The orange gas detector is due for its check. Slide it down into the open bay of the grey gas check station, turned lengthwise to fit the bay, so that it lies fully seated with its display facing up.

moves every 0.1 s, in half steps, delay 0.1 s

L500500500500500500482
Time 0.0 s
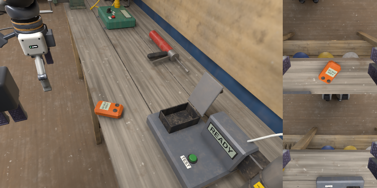C544 R458564280500600500462500593120e455538221 L437589357500600500462500592120e381560381

L508510507501502497500
L518526518503506492500e504526516
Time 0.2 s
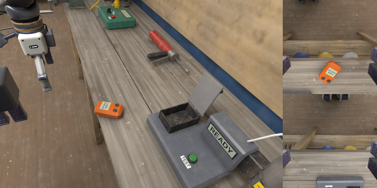C544 R458564280500600500462500593120e455538221 L437589357500600500462500593120e381560381

L530544530506512481500e494544528
L538556537510520466500e475560535
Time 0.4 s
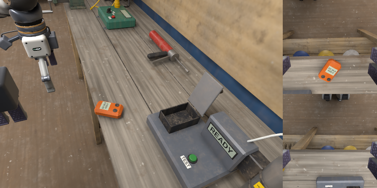C544 R458564280500600500462500593120e455538221 L440594360506600502466500594111e381565384

L543562541514526455500e459574538
L544568543513530449500e447590537
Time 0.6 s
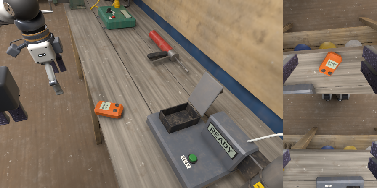C544 R458564280500600500462500593120e455538221 L445600364521598505475500597102e377572388

L544570543510532448500
L543574541507532447500
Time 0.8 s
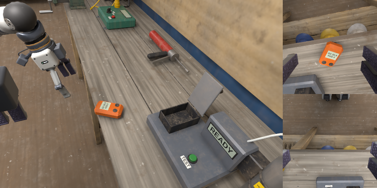C544 R458564280500600500462500593120e455538221 L449607368538592506485500599102e371581391

L538570537505528451500
L536566531500524455500
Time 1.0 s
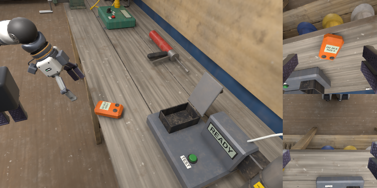C544 R458564281500600500462500593120e455538221 L453615372553585503496500600102e363590392

L529558526499518467500
L519546520500510482500
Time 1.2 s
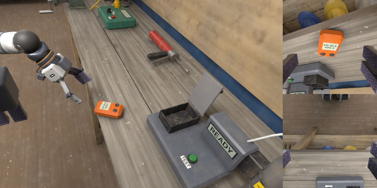C544 R458564281500600500462500593120e455538221 L456620374562579499502500600102e360594392

L511530513
hold
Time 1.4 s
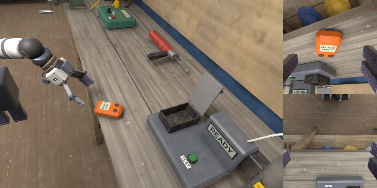C544 R458564281500600500462500593120e455538221 L457624376565576497504500600102e357598391

hold
hold
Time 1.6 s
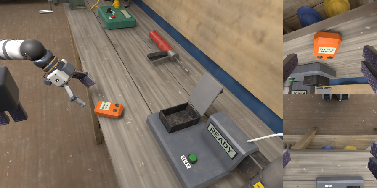C544 R458564281500600500462500593120e455538221 L458625376565576497504500600102e356598391

L518508496500504500500
L537516493500508500500
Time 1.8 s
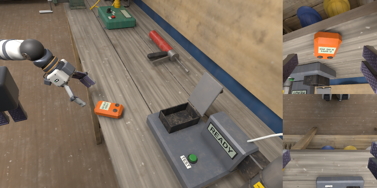C544 R458564281500600500462500593120e455538221 L458625376565576497504500600102e356598391

L551526490500514500500
L553532489499514498500
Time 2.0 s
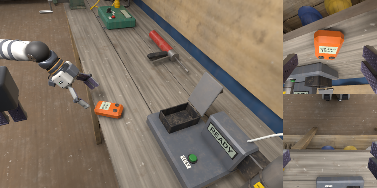C544 R458564281500600500462500593120e455538221 L464627375565576494510500600102e361595392

L549536491499510498500
L541534493
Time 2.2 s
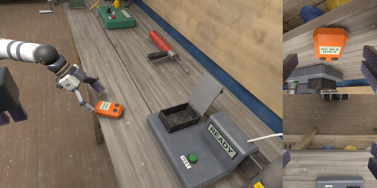C544 R458564281500600500462500593120e455538221 L469631374565576491514500599102e366594393

L530528494
L520520495500500500460
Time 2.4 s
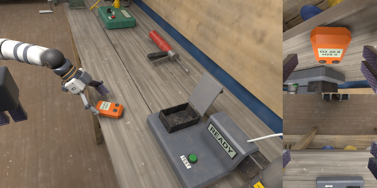C544 R458564281500600500462500593120e455538221 L472634374565576491514500599102e368593393

L508512498500500500460
L503508501502500499460
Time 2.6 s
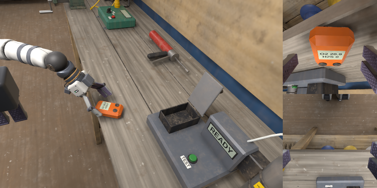C544 R458564281500600500462500593120e455538221 L474636373564576490514500599102e370593393

hold
hold
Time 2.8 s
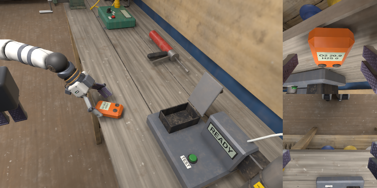C544 R458564281500600500462500593120e455538221 L474636374565576491514500599098e370593393

L500500500498498501460
hold
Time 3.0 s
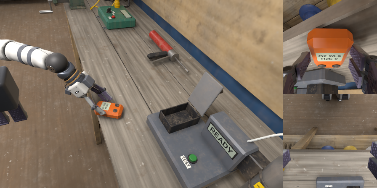C544 R458564281500600500462500593120e455538221 L474636374565576491514500599065e370593393

L500500500500500500500
hold
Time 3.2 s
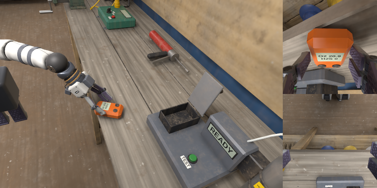C544 R458564280500600500462500593120e455538221 L474636374565576491514500599065e370593393

hold
hold
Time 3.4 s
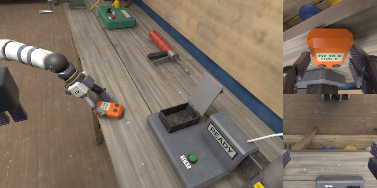C544 R458564281500600500462500593120e455538221 L474636374565576491514500599065e370593393

hold
L502486499
L504470498
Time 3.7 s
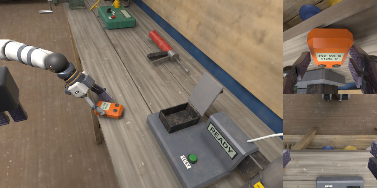C544 R458564281500600500462500593120e455538221 L474636374565576491514500599065e370593393

L509448496499498498500
L516430492499494498500
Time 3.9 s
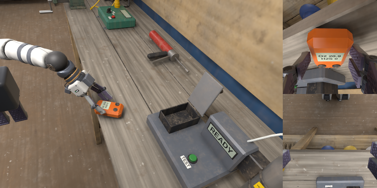C544 R458564281500600500462500593120e455538221 L474632373565576491514500599065e371591393

L528416488500486500500
L539410485500478500500
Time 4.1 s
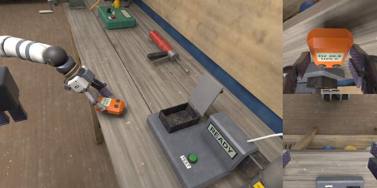C544 R458564281500600500462500593120e455538221 L475627373565575492512500599065e372590393

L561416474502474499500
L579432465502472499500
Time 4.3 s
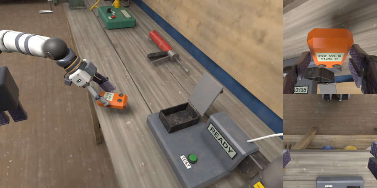C544 R458564281500600500462500593120e455538221 L479618371565576497505500600065e377585392

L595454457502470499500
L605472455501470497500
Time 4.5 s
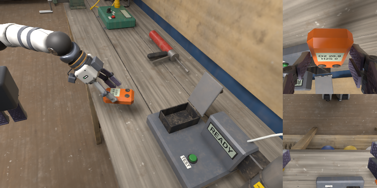C544 R458564281500600500462500593120e455538221 L486611368564576503495500600065e387577389

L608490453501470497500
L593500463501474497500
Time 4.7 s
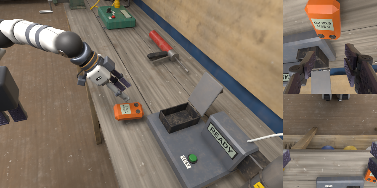C544 R458564281500600500462500593120e455538221 L497607364564577510485499599050e398571384

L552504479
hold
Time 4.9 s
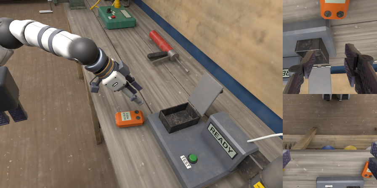C544 R459564280500600500462500593120e455538221 L508607359562577517474499596050e411568375

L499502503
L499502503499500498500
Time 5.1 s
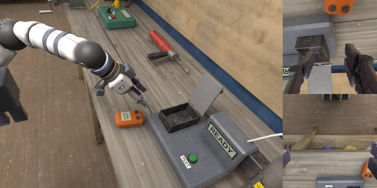C544 R458564280500600500462500593120e455538221 L509607358562576518473499596050e411568375

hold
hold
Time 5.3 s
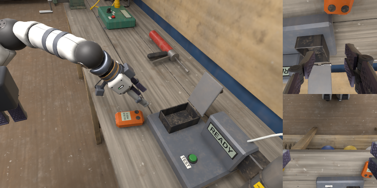C544 R458564280500600500462500593120e455538221 L509607359563576518473500596050e411568376

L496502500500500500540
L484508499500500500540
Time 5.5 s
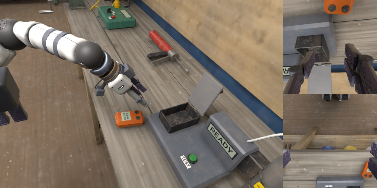C544 R458564281500600500462500593120e455538221 L509607359563576518473500596050e411568376

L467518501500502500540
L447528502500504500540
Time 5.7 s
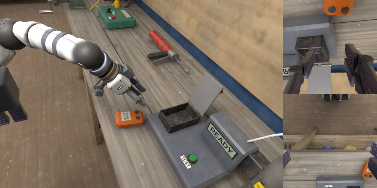C544 R458564280500600500462500593120e455538221 L508608358563576518473500596050e410568376

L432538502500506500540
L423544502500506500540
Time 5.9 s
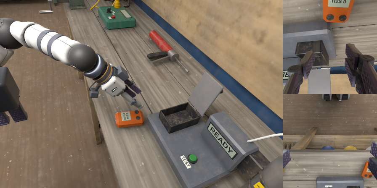C544 R458564280500600500462500593120e455538221 L503611359563575517474500597059e406569379

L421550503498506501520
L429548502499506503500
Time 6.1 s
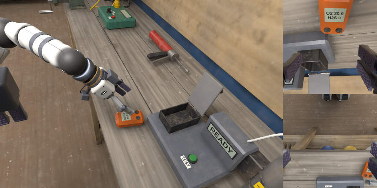C544 R458564280500600500462500593120e455538221 L495615359564575516476500597092e400571383

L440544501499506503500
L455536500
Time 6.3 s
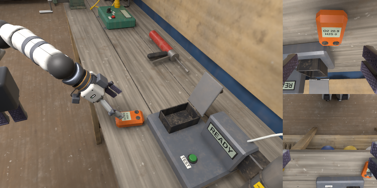C544 R458564281500600500462500593120e455538221 L488620359565575514478500598102e393574387

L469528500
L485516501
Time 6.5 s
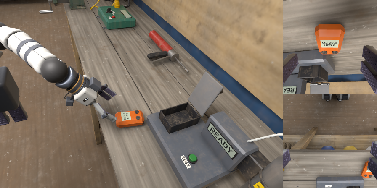C544 R458564281500600500462500593120e455538221 L482624359565575513480500598102e388577389

hold
L500500500
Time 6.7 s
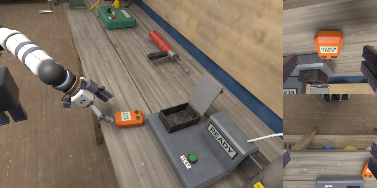C544 R458564281500600500462500593120e455538221 L481625359564575513480500598102e388578389

hold
hold
L517508503
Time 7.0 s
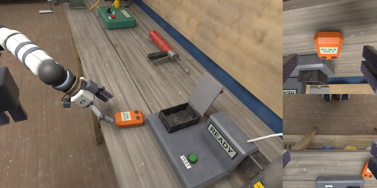C544 R458564281500600500462500593120e455538221 L481625359564576513480500598102e388578389

L536516505
L550526506500502500500
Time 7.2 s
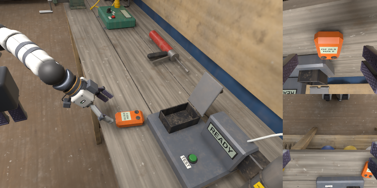C544 R458564280500600500462500593120e455538221 L483626359564576513480500598102e391577388

L555532508
L551536508
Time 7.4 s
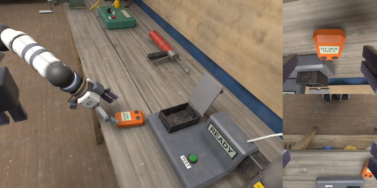C544 R458564281500600500462500593120e455538221 L488629360564576513481500598102e395578387

L544534507
L529526505
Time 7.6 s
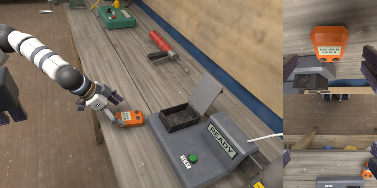C544 R458564281500600500462500593120e455538221 L492632361564576512481500598102e398578387

L520520504502500499460
L510514502502500499460
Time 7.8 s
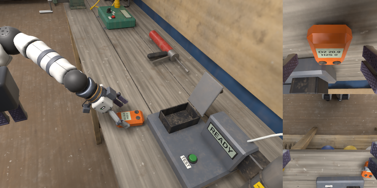C544 R458564281500600500462500593120e455538221 L496635362564576512481500598102e401579386

L504508500499500498460
L500504500499500498500e497508504
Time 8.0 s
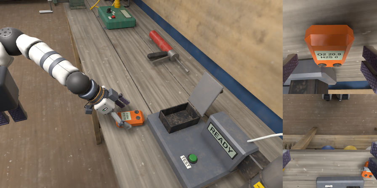C544 R458564281500600500462500593120e455538221 L497636362564576513481500598099e402580386

L500502500500500500460e499506503
L500500500500500500482e499506503
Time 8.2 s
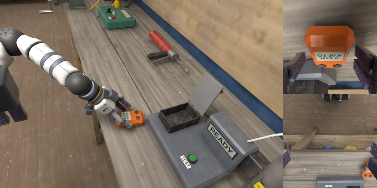C544 R458564281500600500462500593120e455538221 L497637362565575513481500598068e402580386

hold
hold
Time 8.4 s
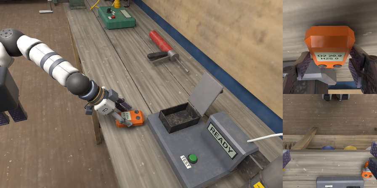C544 R458564280500600500462500593120e455538221 L497637362565575513481500598065e402581386

hold
hold
